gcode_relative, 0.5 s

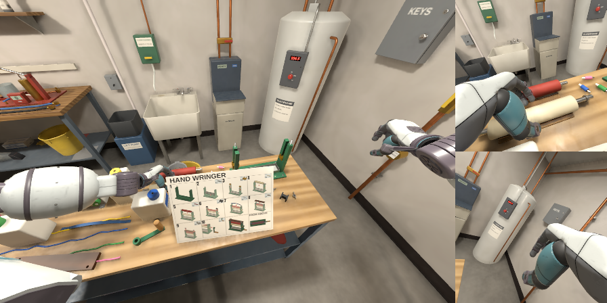R 653 -466 355, 45 -12 -88, 86 -23 47, 23, tips 22 28 153, 22 89 155, 9 54 92. L 550 384 61, 16 -36 -92, -93 -37 -1, 54, tips 22 -21 153, 34 -96 155, 9 -96 154. Base. Camera 141 13 728, 71 12 -69, 16 -99 0

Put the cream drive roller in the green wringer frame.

T1 G91 G1 X0.0 Y0.0 Z0.0 A0.0 B0.0 C0.0 S23.6
T2 G91 G1 X1.0 Y-5.0 Z-19.9 A0.0 B0.0 C0.0 S54.7
